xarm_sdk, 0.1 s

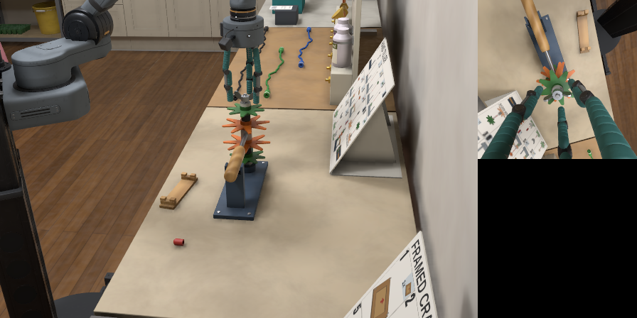R 540 -162 233, -1 1 -100, -99 13 1, 64. Base. Camera 43 -1511 792, 29 84 -46, 94 -35 -4
arm.set_servo_cartesian([540.4, -162.2, 233.3, 179.7, 0.3, -97.2])
arm.set_gripper_position(426)
base.move(0.0, 0.0, 0.0)

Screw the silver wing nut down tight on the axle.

arm.set_servo_cartesian([540.0, -162.2, 233.3, 179.7, 0.3, -97.5])
arm.set_gripper_position(161)
base.move(0.0, -0.1, 0.0)
